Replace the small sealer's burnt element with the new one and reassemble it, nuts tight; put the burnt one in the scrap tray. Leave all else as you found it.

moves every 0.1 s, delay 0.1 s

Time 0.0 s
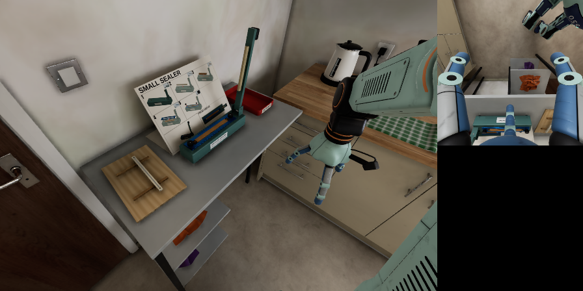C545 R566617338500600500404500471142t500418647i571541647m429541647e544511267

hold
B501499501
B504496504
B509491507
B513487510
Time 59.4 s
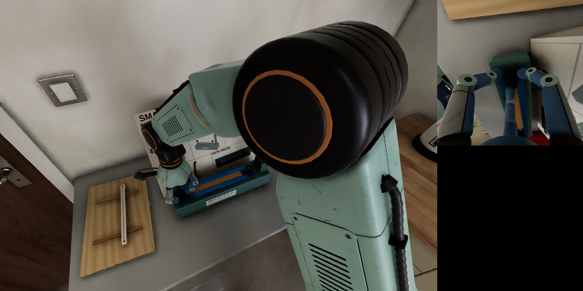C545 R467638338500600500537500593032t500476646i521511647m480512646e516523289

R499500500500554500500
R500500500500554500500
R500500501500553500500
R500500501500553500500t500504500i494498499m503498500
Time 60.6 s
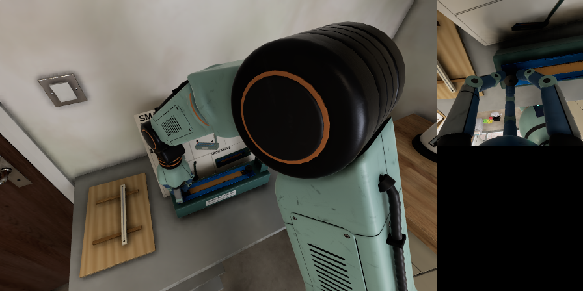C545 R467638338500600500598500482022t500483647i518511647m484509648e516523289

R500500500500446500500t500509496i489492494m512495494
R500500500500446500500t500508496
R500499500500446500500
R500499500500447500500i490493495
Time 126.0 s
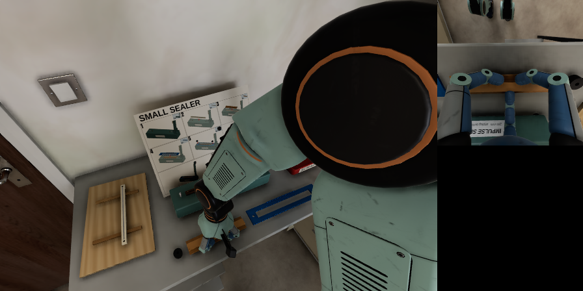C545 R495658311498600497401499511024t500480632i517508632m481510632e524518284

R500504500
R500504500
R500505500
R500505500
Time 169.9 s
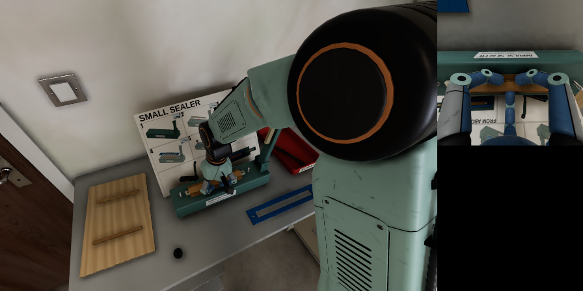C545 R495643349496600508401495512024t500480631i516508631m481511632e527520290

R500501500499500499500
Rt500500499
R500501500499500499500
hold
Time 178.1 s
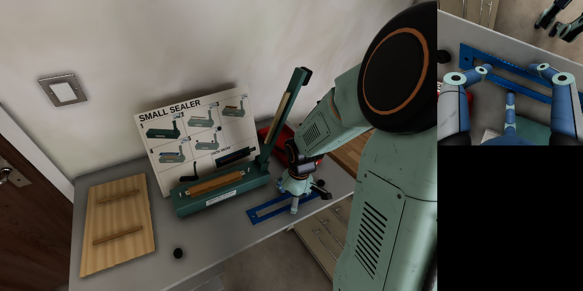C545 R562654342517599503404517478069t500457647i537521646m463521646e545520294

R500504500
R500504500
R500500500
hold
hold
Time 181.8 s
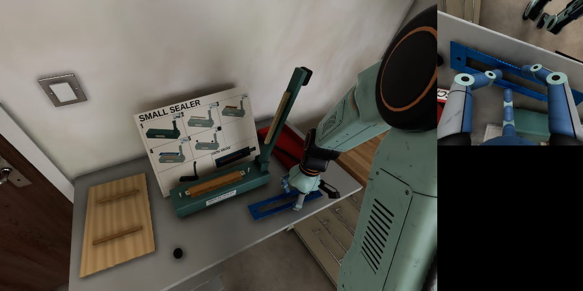C545 R562652342499600500402499478043t500476644i529513646m471512646e549520293

R500487500
R500493500
hold
hold
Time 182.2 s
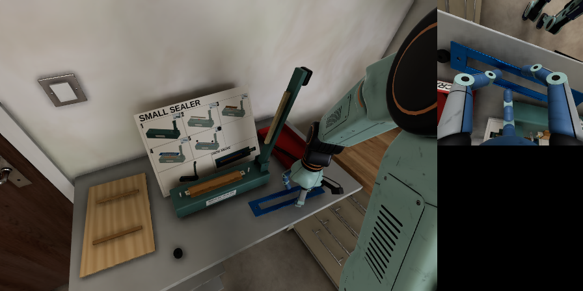C545 R562647342499600500402499478043t500476644i529513646m471512646e548518289

hold
hold
hold
R500499500
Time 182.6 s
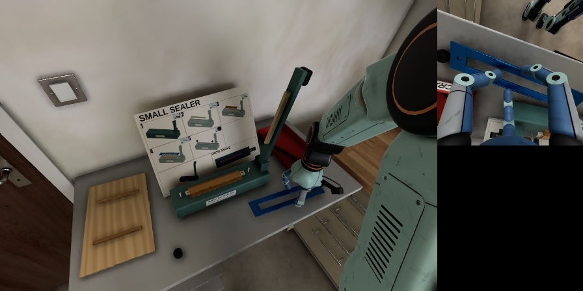C545 R562647342499600500402499478043t500476644i529513646m471512646e548518289

hold
hold
R496491500
R489483501
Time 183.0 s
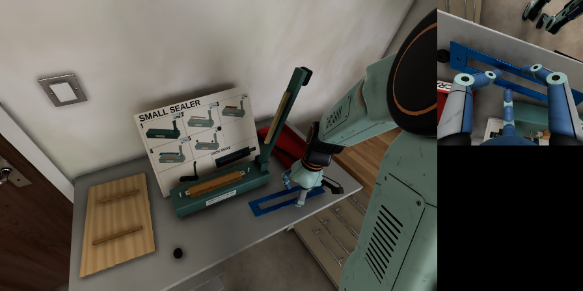C545 R562647342499600500402499478043t500476644i529513646m471512646e548518289

R475480502
R461481503500500499500
R454482504500499498500
R452482503
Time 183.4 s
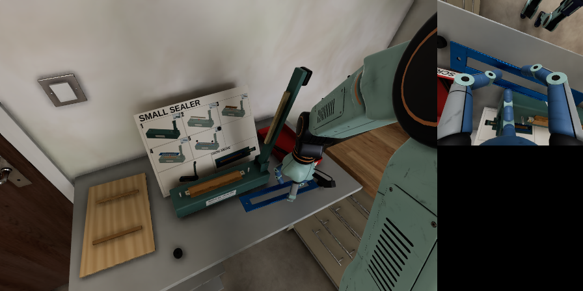C545 R555640343500600500402500478043t500476644i530513646m471512646e544515283

R452481501501499499500
R453481497
R453480492500500499500
R454480491500499499500
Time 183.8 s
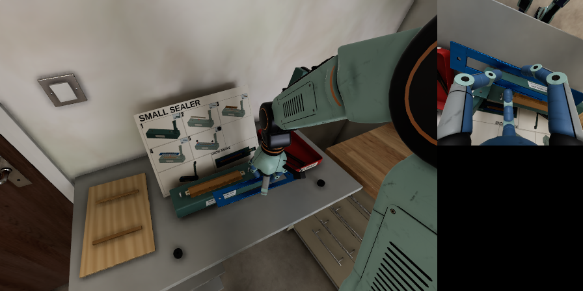C545 R531631344503600501403503477042t500476644i529513646m471512646e540513277

R454481496500499499500
R455486505500499499500
R462496519500499499500
R470505528
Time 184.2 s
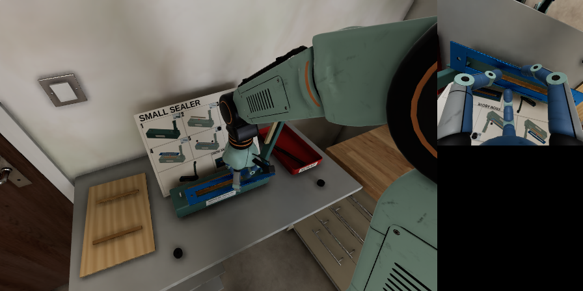C545 R511623343506600502403507476043t500476644i529513646m471512646e536513276

R482513524500500500500
R491517514
R497517506
R499513502
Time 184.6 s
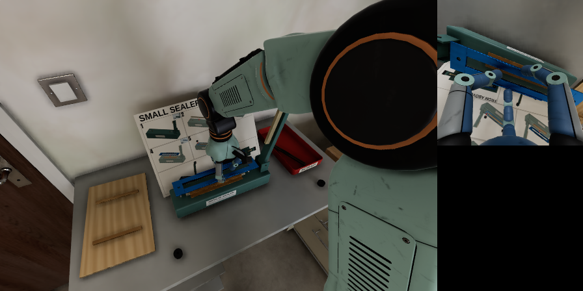C545 R502628352508600501403508475042t500476644i529513646m471512646e530518286

R500509500
R500505500
hold
hold
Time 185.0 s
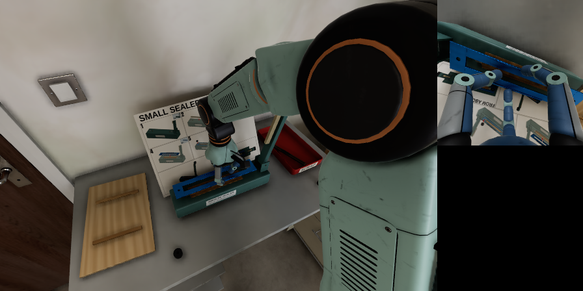C545 R502632353507600502403508475042t500476644i529513646m471512646e529519289

hold
hold
hold
hold
hold
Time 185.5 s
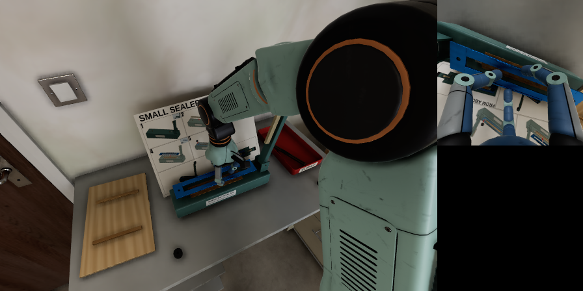C545 R502632353507600502403507475042t500476644i529513646m471512646e529519289

hold
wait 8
R500501499
R501504500
R501505500
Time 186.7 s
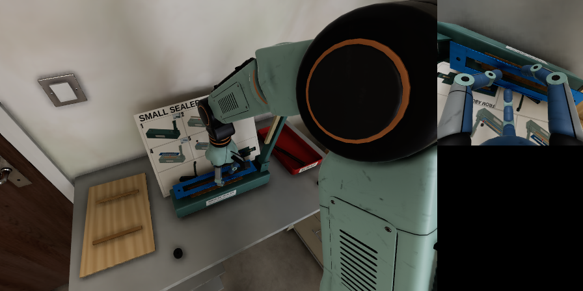C545 R502633353507600502403507475043t500476644i529513646m471512646e529519289

R500505500
R500504500
R500504500
R500505500
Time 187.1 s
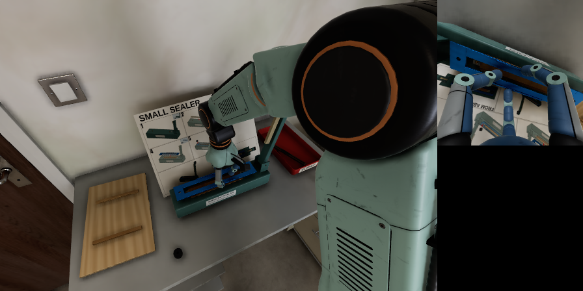C545 R502635353507600502403507475042t500476644i529513646m471512646e528520290

R500505500
R500504500
R500504500
R500505500
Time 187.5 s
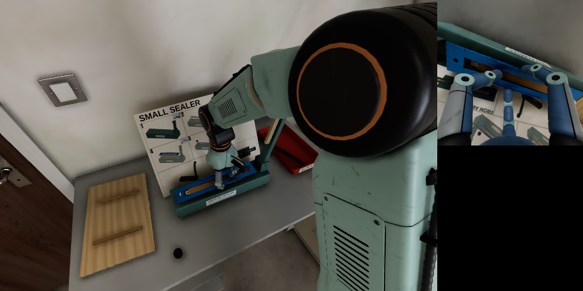C545 R502637353507600502403507475042t500476644i530513646m471512646e528520291

R500500500
Rt500497501i493501499m506502499
Ri493501499m507501499
Rt500499501i491500498m508501499
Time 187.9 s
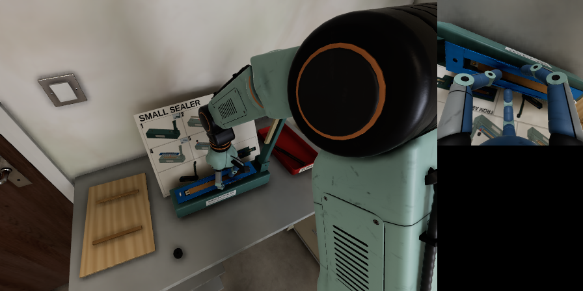C545 R502637353507600502403507475043t500474644i530513646m471512645e528521291

Rt500501500i490499497m509499498
Rt500503499i489498497m510498497
Rm511498497
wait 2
R500501501
R500501501500499500500
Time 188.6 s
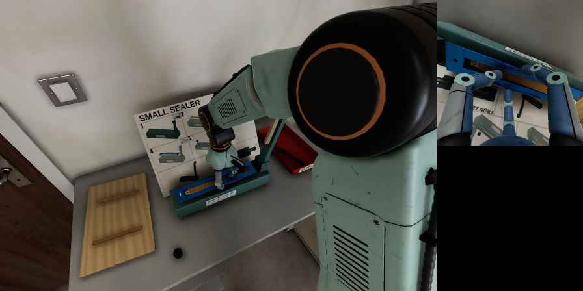C545 R502637353507600502403507475042t500476644i530513646m471512646e528521291

hold
R501500500500499500500
R501500499
R500501499
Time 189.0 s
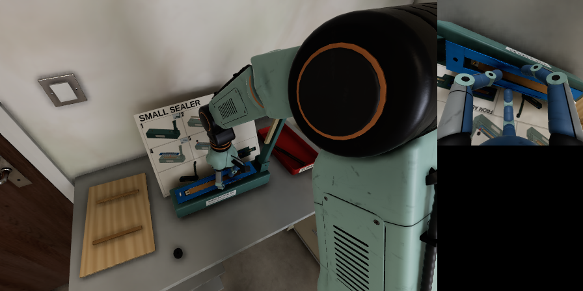C545 R502637353507600502404507474042t500476644i530513646m471512646e528520291

R500501499500501500500
R500501499
R500501499500501500500
R499501500
